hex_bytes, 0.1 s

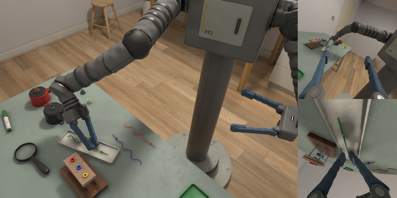R -222 761 533, 43 71 -55, 34 44 83, 12. L 285 531 505, -89 7 45, 42 -25 87, 124. Camera 789, 0 69 72, 100 0 0

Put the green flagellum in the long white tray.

7E67EA7D1800800800DAF800800800800800800000
